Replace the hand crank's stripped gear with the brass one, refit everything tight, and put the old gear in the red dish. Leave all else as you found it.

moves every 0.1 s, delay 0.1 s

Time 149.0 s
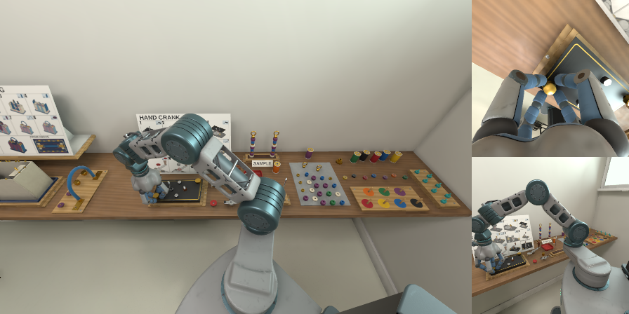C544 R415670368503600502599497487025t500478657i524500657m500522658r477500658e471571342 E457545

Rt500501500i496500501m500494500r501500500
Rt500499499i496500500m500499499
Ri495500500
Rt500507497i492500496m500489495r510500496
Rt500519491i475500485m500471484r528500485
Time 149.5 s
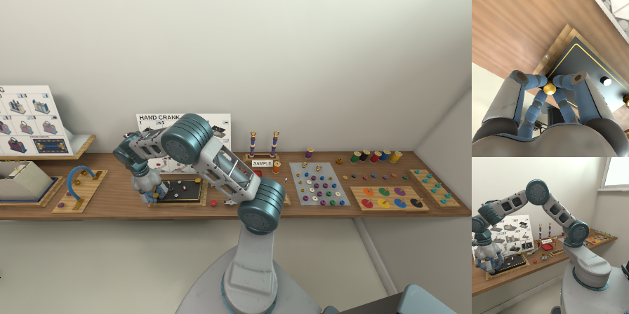C544 R415670368503600502599497487023t500478658i520500658m500520658r478500658e471570342 E457545

Rt500524487i467500477m500464476r535500477
Ri468500478m500465477r534500478
R500499500500488499500t500524486i465500475m500462473r537500475
R500499500499466499500t500527483i461500470m500458468r540500470
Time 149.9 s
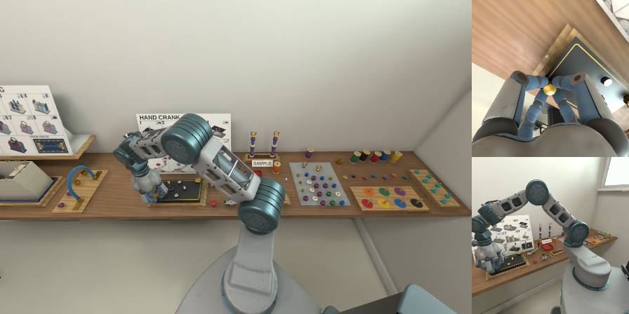C544 R415670368503600502599497487018t500481656i518500657m500518657r481500657e471571342 E457545

R500499500499450499500t500528482i459500468m500456466r542500468
R500499500499445499500t500529481i458500466m500455464r543500466e501503499
R500499500498445498500
R500499500498444498500
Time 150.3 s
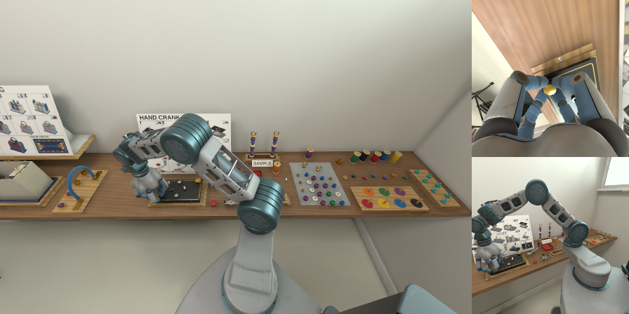C544 R415670368504600503588496548017t500481656i517500657m500517657r481500657e471571342 E457545

R501499499498444499500
R501498499498444499500
R501499499498444498500
R501499500498445498500e502502500
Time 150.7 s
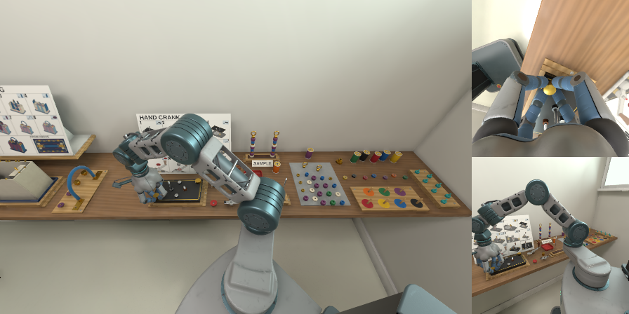C544 R414670368503600503524496597017t500481656i517500657m500517657r481500657e471570342 E457545

R501499500498445498500
R502499500498445498500i459500467
R502499500498445497500
R502498500498444497500
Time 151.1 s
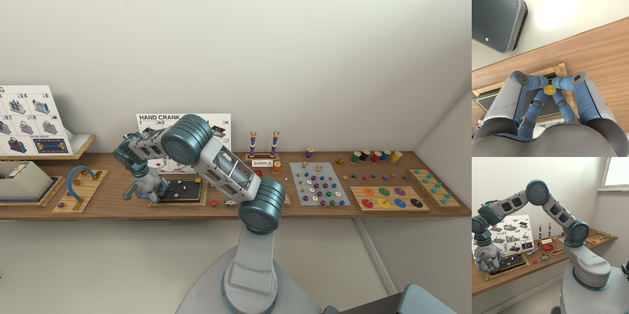C544 R414670368503600503445499584017t500481656i517500656m500517657r481500657e471571342 E457545

R502498500498444497500e500503500
R502499501498445498500
R502499501498445498500
R502498501498445497500
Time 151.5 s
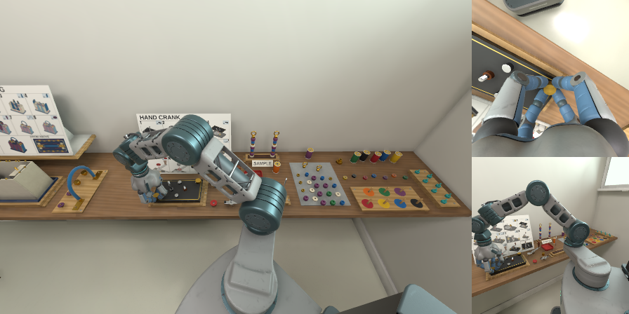C544 R414670368502600503401502516017t500481656i517500656m500517657r481500657e472571342 E457545

R502498501499445497500
R502498501499445497500
R501498502499445498500e500502500
R501499501499444498500
